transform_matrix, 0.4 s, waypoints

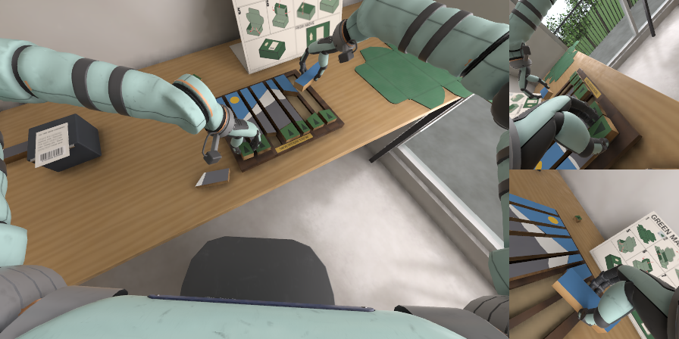R 684 -143 877, 0 0 -100, 65 76 0, 29, tips 12 19 104, 20 60 105, 5 60 105. L 428 43 846, -3 6 -100, -50 86 7, 25, tips 11 -21 104, 20 -58 105, 5 -58 105. Base. Camera 193 3 1239, 41 3 -91, 5 -100 -1
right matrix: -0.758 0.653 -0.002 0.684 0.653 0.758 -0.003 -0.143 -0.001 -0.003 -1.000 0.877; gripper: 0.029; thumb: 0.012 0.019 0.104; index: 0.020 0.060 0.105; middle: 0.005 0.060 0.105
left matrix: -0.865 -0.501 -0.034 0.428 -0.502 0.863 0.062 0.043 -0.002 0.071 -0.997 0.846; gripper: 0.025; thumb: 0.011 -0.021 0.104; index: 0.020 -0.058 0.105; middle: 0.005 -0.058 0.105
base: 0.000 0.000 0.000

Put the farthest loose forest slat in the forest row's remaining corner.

right matrix: -0.758 0.653 -0.001 0.684 0.653 0.758 -0.004 -0.143 -0.002 -0.004 -1.000 0.877; gripper: 0.014; thumb: 0.015 0.034 0.101; index: 0.019 0.051 0.103; middle: 0.005 0.053 0.103
left matrix: -0.865 -0.501 -0.033 0.432 -0.502 0.863 0.061 0.045 -0.002 0.070 -0.998 0.839; gripper: 0.010; thumb: 0.013 -0.036 0.100; index: 0.019 -0.051 0.103; middle: 0.005 -0.051 0.103
